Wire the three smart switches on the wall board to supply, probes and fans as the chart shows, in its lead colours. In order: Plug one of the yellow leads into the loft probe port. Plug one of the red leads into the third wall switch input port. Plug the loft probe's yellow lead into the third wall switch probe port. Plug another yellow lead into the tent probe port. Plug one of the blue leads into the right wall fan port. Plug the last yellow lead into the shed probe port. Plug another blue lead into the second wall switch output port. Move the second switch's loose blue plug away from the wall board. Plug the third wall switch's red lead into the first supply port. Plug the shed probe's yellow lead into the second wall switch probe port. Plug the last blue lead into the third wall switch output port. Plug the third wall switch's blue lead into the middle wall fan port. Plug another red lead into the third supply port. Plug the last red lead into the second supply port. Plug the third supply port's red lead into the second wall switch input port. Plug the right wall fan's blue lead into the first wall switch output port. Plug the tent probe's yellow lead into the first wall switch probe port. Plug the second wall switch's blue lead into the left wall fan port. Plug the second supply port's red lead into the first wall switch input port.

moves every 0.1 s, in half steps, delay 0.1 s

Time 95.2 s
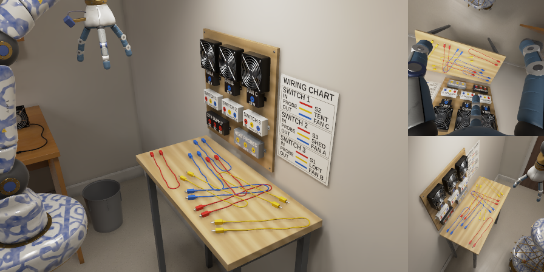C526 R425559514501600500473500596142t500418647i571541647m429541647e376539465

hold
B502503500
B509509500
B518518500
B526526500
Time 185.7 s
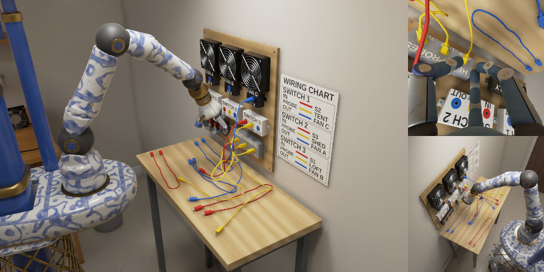C526 R507646570538590522445503584017t500468646i507504647m492503647e429546514

R441474513500462502500
R444486526500462502500
R448498536500462500500
R454508543500462500500
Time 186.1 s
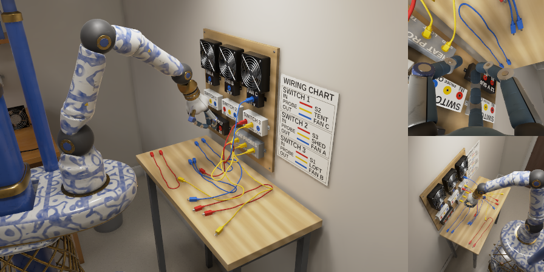C526 R495642575531590531424504565018t500466647i507504647m492504647e424544510

R459516546500464502500
R463520547502464502500
R466522550502462500500
R470526550502464500500
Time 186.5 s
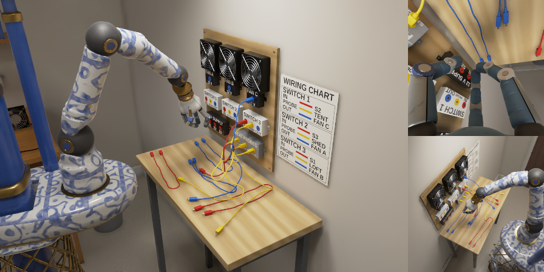C526 R486646586521590539409503542018t500466647i507504647m492504647e430546508

R472528551502464500500
R474530551500464500500
R476532550500464500500
R482536551502464500500
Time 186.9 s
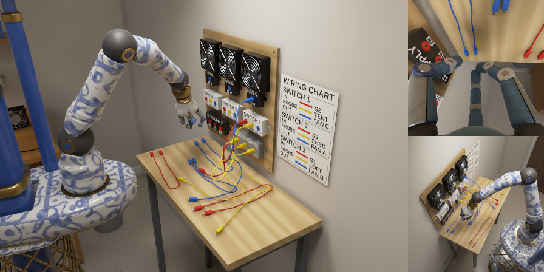C526 R480653597510590543401503515018t500466647i507504647m492504647e441553510

R484538549502464500500
R488540548502464500500
R494544546502464500500
R501548543502464500500
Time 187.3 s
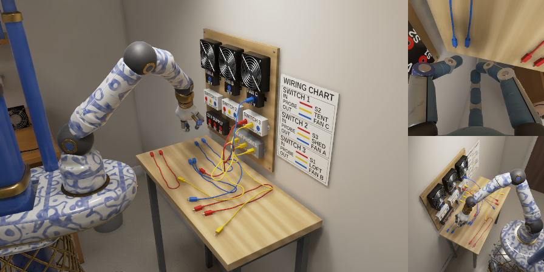C526 R477662608497590545401503487018t500466647i507504647m492504647e454565515

R507550540502466500500
R511550532502472500500
R514550526502478498500
R516542519500486498500
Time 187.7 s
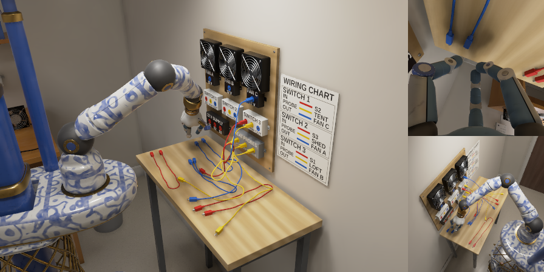C526 R479674616488589543406504465018t500466647i507504647m492504647e465579520

R515530513500494500500
R509516504
R502504500
hold
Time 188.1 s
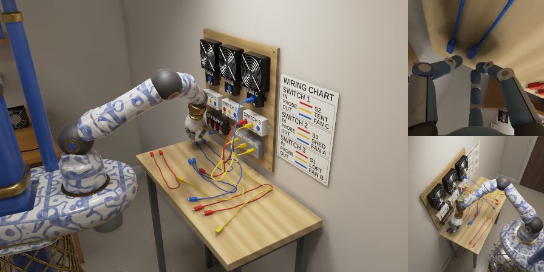C526 R481678617486589543407504463018t500466647i507504647m492504647e467584522

hold
R503510495
R505522493500498500500
R505528495
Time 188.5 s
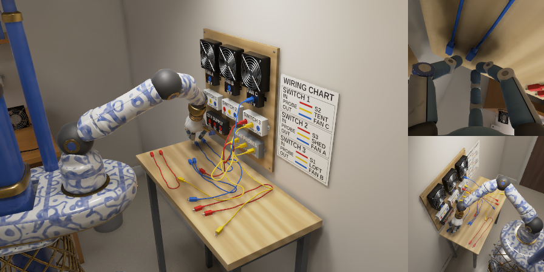C526 R481680617486589543407504462018t500466647i507504647m492504647e468585522

R503528497500498500500
R502520500
R500512500
R500506500
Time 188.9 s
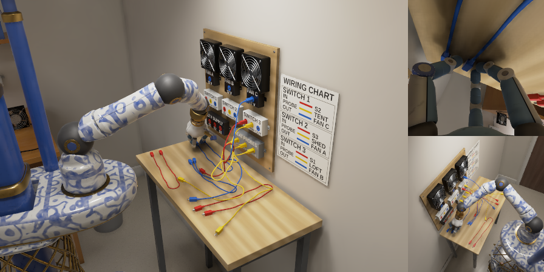C526 R482685616486589543408504461017t500466647i506504646m492504647e469588522

hold
Ri502500501
Ri504500502
Ri505501503
Ri507501503
R500504502t500503500i499499501m504499500
Rt500505500i498498501m505498500
R500506502t500505500
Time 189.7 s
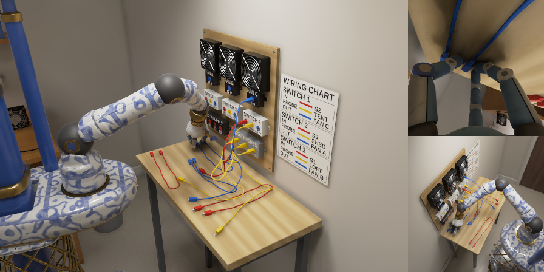C526 R482685616486589543408504461014t500469647i504503646m492503648e469589523

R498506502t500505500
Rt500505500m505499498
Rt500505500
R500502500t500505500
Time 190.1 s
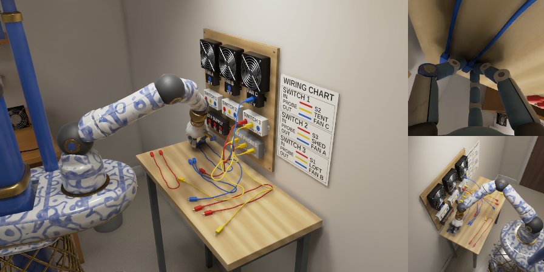C526 R482685617486589543408504461010t500474647i503501646m491503649e469589523

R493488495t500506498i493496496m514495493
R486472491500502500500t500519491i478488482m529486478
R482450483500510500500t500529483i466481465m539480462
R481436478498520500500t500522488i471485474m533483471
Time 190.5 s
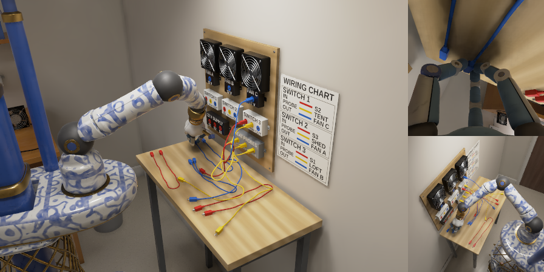C526 R479679615488589543407504465005t500478646i503501646m494501648e466582520

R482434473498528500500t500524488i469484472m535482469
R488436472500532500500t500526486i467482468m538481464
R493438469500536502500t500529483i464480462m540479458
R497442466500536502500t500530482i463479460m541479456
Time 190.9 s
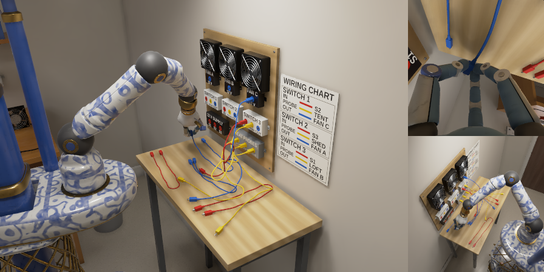C526 R477665608498589545401504488004t500478645i503501646m494501648e455565515

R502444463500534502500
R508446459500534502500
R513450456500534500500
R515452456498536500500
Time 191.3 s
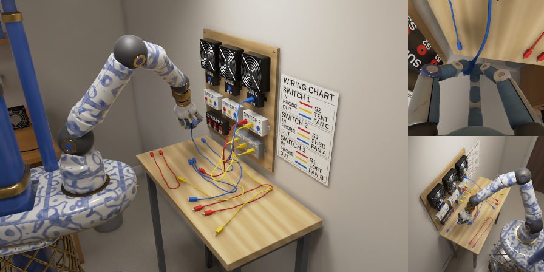C526 R479653599510589545401504515004t500478645i503501645m494501648e441553511

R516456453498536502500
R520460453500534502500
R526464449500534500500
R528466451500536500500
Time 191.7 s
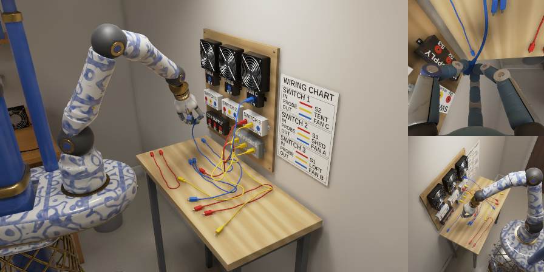C526 R483644588521589540409503541004t500478645i503501645m494501648e428546508

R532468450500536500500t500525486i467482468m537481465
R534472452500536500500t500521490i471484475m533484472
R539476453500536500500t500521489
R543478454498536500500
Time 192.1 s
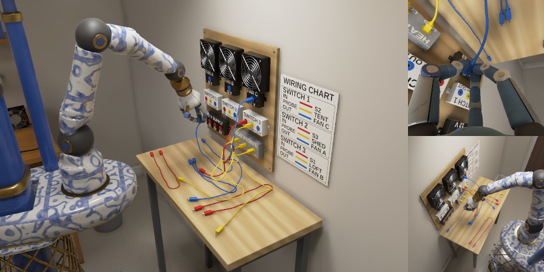C526 R491638578531589534424502565005t500478645i503501646m494501648e420542509

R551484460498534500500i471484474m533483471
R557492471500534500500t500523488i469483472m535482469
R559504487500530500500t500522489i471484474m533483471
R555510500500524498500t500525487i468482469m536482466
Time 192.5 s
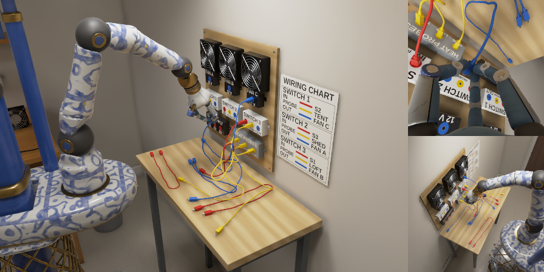C526 R504636571538589525442502582005t500478645i503501646m494501648e423544511

R544514507500514498500t500528484i465481464m539480461
R531514510t500530481i463479459m542479455
R516508507t500528484i465480463m540480460
R505502503t500523488i470483472m535483469
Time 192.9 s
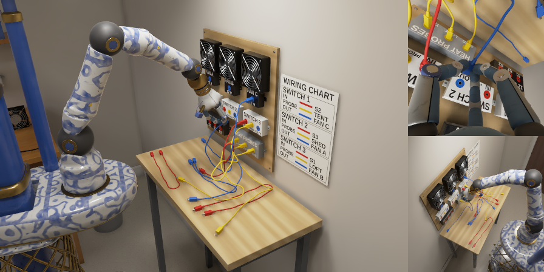C526 R511639573540589522447502585004t500479645i502501646m494501648e430546513

Rt500521489i472484474m533483471
hold
R498500498
R484500493
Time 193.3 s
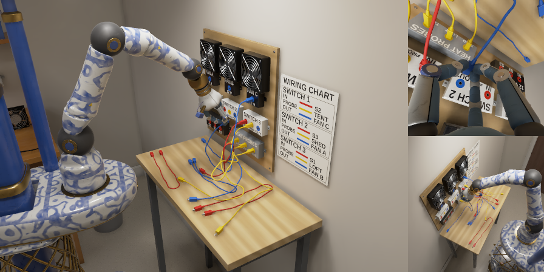C526 R511639573540589522447502585005t500478645i503501646m493501648e429546513

R467504489
R448514489498492502500
R437526491495484507500
R433540500494474510500t500523488i470483471m535483468
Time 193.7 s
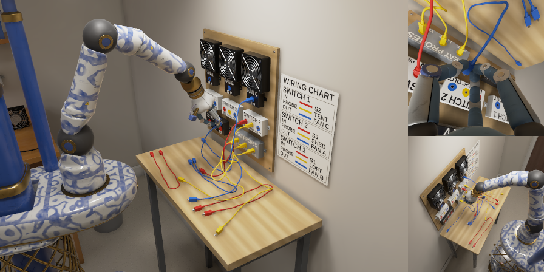C526 R500642570537590523442503582005t500478645i503501646m493501648e424544512

R431550511494468510500
R437554520494466510500
R440558525492464508500t500522489i471484473m534483470
R443560529490464508500t500521489i471484474m534483471
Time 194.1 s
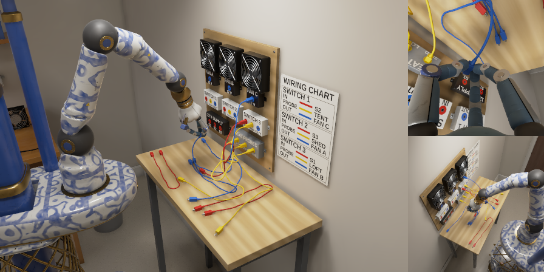C526 R486654574525593526423503564005t500478645i503501646m493501648e427545511

R445562530490464508500
R450564533492466508500t500523488i470483472m535483468
R455566538491466506500t500521489i471484474m534483471
R469568544489464505500t500523488i470483472m535482468
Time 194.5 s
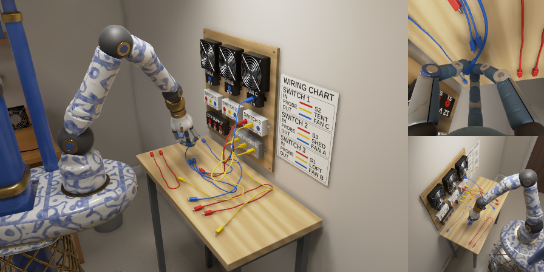C526 R474669582513596524409502542005t500478645i502501646m493501648e437551517

R484568549489464505500t500526486i467481467m538481463
R515556548489468505500t500529483i464480462m541479458
R542542544490472502500t500530482i463479459m542479455
R551528538494482501500
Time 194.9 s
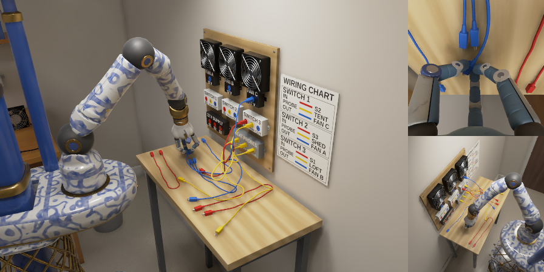C526 R477681592505598518402502517004t500478645i502501646m493501648e452564526

R550516530498492500500
R540510522
R530508516t500528484i465480463m540480459
R519504510t500522488i470483472m535483468
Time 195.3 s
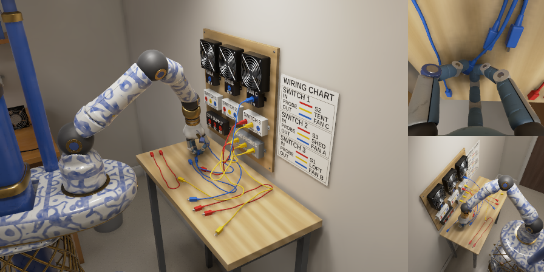C526 R485684597504599516401501514004t500478645i502501646m493501648e458572529

R511502506t500521490i472484475m534484471
Ri472484474
hold
Rt500522489
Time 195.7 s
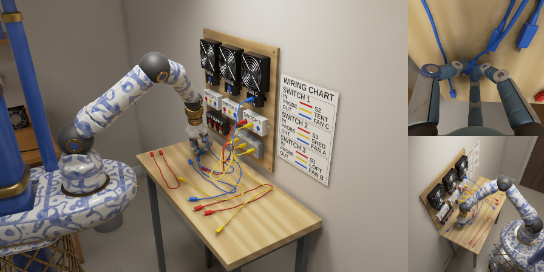C526 R487685598504599517401502514005t500478645i502501646m493501648e458573529

hold
R500500500500498500500
Rt500493499i498499497m508498494
Rt500482499i505503501m500503499
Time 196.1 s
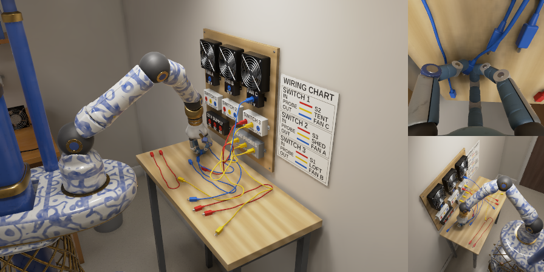C526 R487684598504599517401502513006t500477645i503501646m493501648e458573529

hold
Rt500483499i502504501
Rt500498501
R500498500t500505502
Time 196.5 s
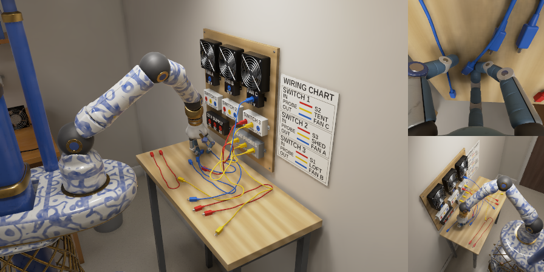C526 R487685598504599517401502513023t500458644i507504647m493504647e458573529

Rt500508502
hold
hold
hold
R498502498510504498500
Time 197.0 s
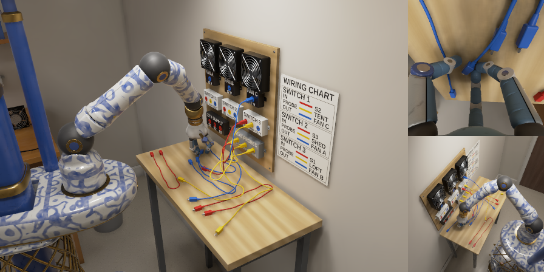C526 R487684598504599517401502513018t500466646i507504647m493504647e458573529

R496504499520508496500
R495506497521508493500
R496506499519506494500
R498506498512504497500i501502501
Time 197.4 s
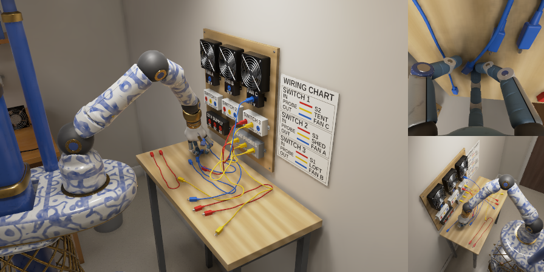C526 R486685598509595529402503518017t500466646i506503645m492504647e457570525

R498504500i502504502m501500499
Ri504506504
Ri506507505
Rt500502500i500501501m504498499
R500506502t500504500i498500501m505498499
